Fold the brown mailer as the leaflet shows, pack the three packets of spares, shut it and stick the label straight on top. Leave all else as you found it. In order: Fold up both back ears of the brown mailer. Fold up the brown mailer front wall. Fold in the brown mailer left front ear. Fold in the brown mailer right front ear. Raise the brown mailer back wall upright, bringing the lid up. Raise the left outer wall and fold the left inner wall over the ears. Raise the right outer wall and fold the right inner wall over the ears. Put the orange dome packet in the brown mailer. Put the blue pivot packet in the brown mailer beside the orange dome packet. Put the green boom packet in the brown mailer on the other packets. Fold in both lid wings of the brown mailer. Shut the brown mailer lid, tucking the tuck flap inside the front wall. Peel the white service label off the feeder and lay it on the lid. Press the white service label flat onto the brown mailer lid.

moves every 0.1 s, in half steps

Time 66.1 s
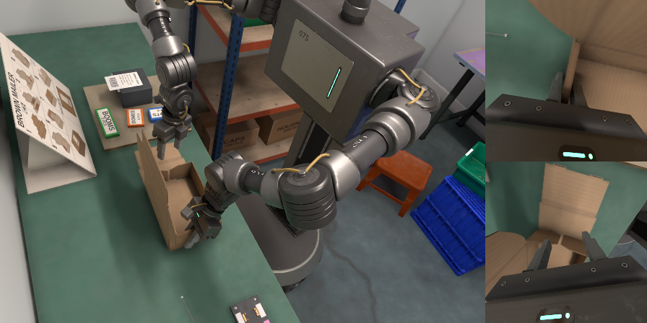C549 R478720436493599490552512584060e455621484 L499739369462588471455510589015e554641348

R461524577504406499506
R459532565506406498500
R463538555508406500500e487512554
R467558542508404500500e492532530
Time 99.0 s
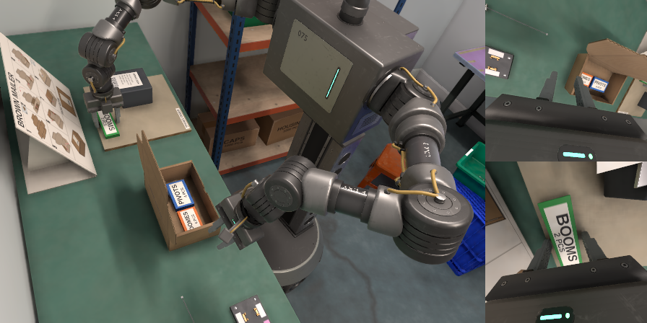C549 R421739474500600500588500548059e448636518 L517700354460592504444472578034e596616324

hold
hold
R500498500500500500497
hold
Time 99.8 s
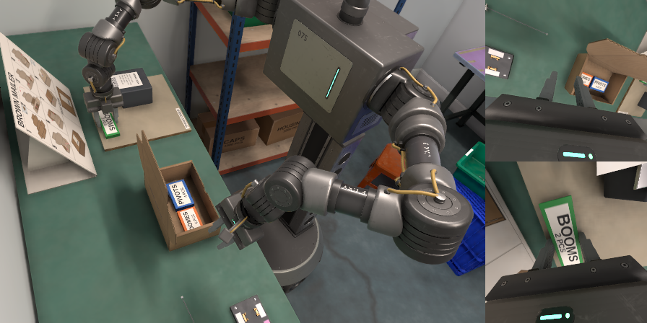C549 R421739474500600500588500548046e448636518 L517700354460592504444472578034e596616324

R500500500500500500497
hold
hold
R500500500500500500496
R500500500500500500508
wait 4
R500450500e499462509
R504400499
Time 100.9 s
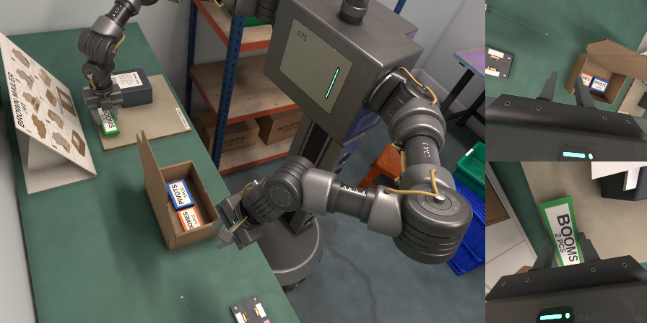C549 R421733474500600500588500548046e448634519 L516700354461592505444472578034e596616324

R519380492
R543398485
R573438473500500500500
R599480461501502502500
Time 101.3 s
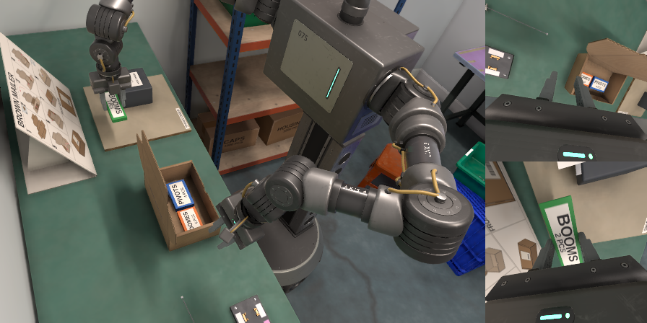C549 R432716470499600500588501547046e449622524 L517700354460592504444472578034e596616324

R614502455e499498475
R614504450500502500500e499496456
R608500442498502501500e501496441
R604498430e503500422
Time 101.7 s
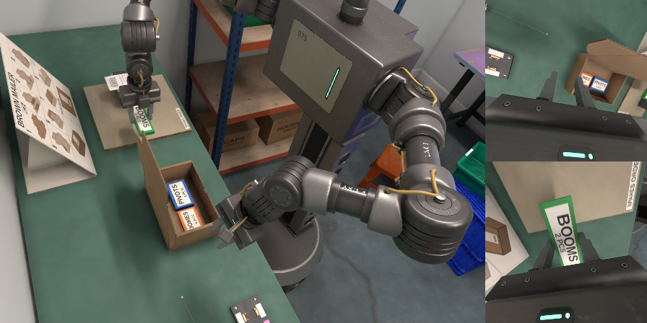C549 R455716459497600499589503546046e449621515 L517700354460592504444472578034e596616324

R600498423498502501500e507500408
R595498421
R584498411
R575498404
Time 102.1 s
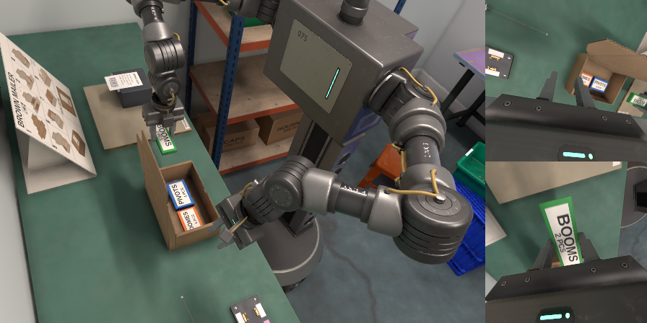C549 R474716441497600499589503545046e451622495 L517700354460592504444472578034e596616324

R566500394499502498500
R556502391501502497500e544502390
R551502388e556492389
R550504390499500498500e565486392
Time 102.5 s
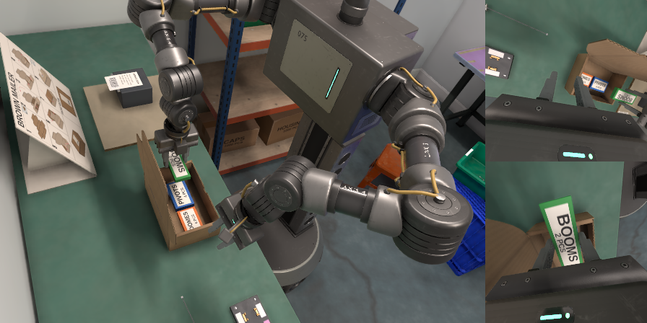C549 R485716421499600500590501544046e461622470 L517700354460592504444472578034e596616324

R548518397499500498500e566504402
R541540410e560530417
R525578444
R508602479
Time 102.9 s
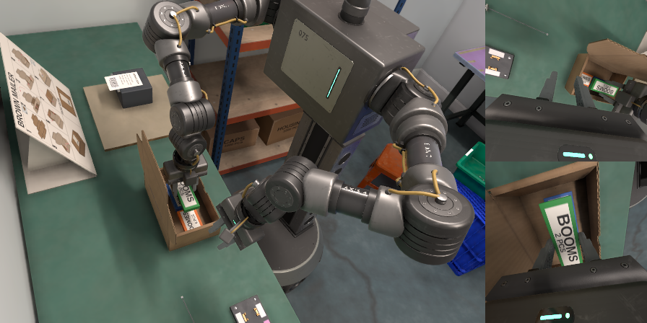C549 R494728402500600501590500544046e473628453 L517700353460592505444472578034e596616324

R498582501
R497546505
R499516504500500500500
hold
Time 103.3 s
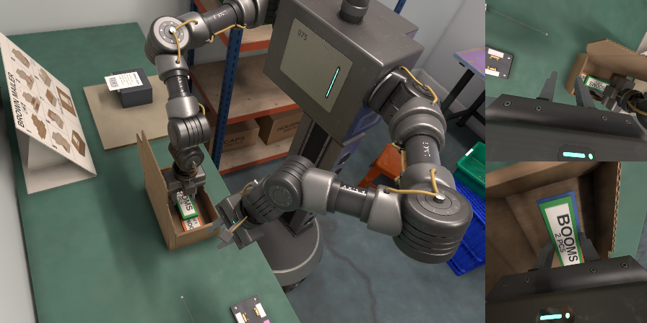C549 R493737402500600500590500544046e474637452 L517700354460592504444472578034e596616324

hold
hold
R500500500500500500513
hold
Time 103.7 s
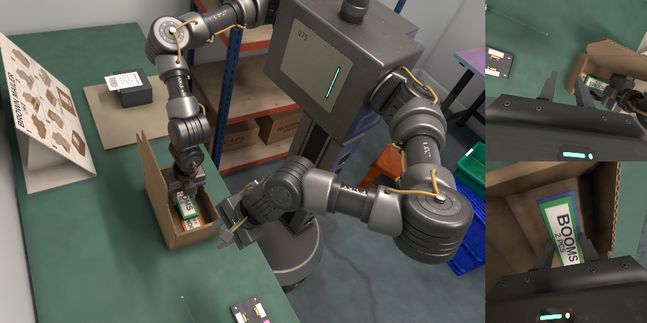C549 R493737402500600500590500544046e474637452 L517700354460592504444472578034e596616324

hold
hold
R498492501
R499448503
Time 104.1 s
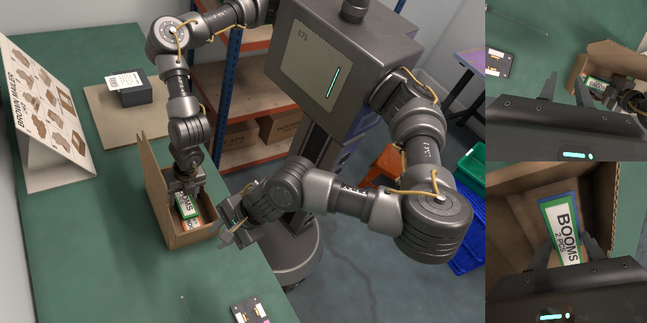C549 R493735402500600500590500544059e474636452 L517700354460592505444472578034e596616324

R497404509497496499497
R490396530489482497500
R479414555480464496500
R466442581474438498500
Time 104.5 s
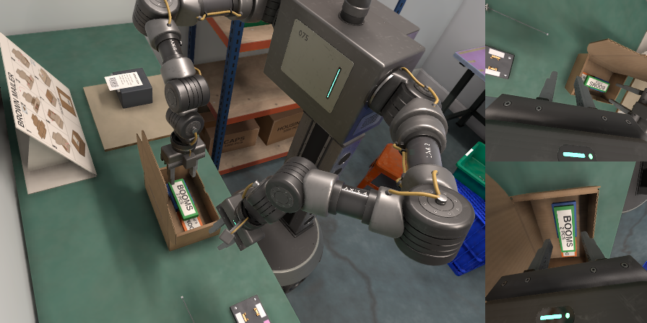C549 R490716410502599490580504560056e465623463 L517700353460592505444472578034e596616324

R455464600471416501497
R451472607468406504500
R452472603468406504497
R448474583472404511500e472494653
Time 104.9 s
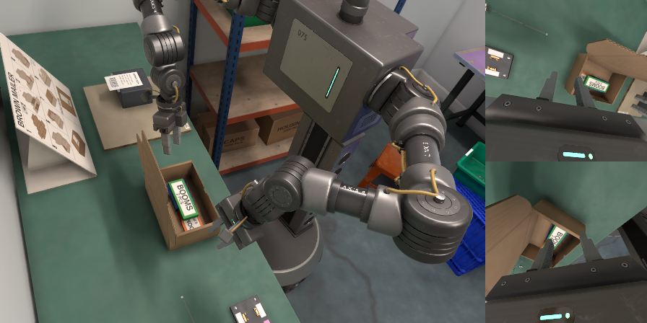C549 R480710432512595472526524593050e450620499 L517700354460592505444472578034e596616324

R442474562477400520497e490484612 L499500498498506501500
R435474541483400526500e498478576 L486500488492538502500
R431474528485400532497e503476549 L472502477486572502500
R434478518485400534500e505474530 L464502471484592503500
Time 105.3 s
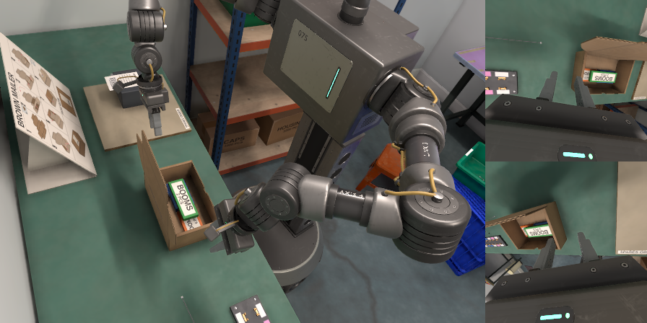C549 R467704440515594469454534582044e449616518 L513700351462592512474477594034e595616324

R439480513485400532497e505476517 L462500472484596503500
R449484503483400533500e504482507 L463498474483596505500
R458486494481400533497e503486497 L463498476483596505500
R470492484481402533500e503486489 L466500479483596505500
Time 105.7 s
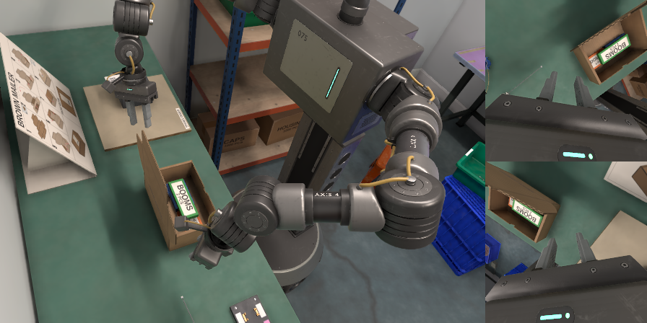C549 R456701440516593468406524525038e450612520 L505700346473593524541489590034e586614328

R478492475481400533497e504482478 L468496485483598505500
R489486464492402534500e510466443 L463490497482596503500
R497480457502410535500 L457484509482588501500e405482567
R501484468505442524500 L469486509487556500500
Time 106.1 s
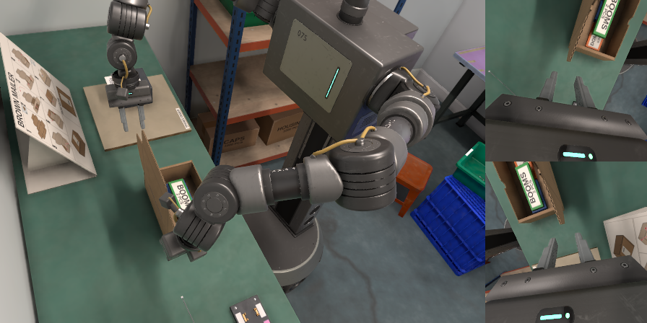C549 R454698432513596474409502459035e452605509 L497698346488596526588499547034e568609340

R501494489503478510500 L491496505496520499500
L501498502498504501500
R503500501
hold
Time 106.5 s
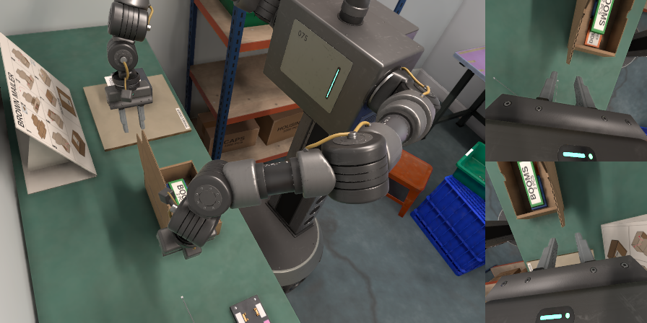C549 R454698432513596475410500456035e453604506 L497698346489596525590499544034e564608342

hold
L499502496
L499504496
L500502500
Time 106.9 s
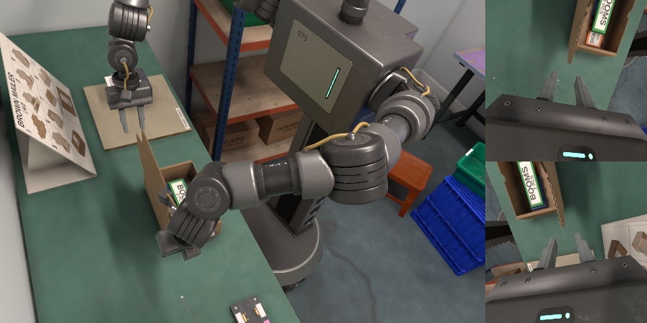C549 R454698432513596475410500456035e453604506 L496698345489596525590499544034e564609342

hold
hold
hold
R507510487 L495508512
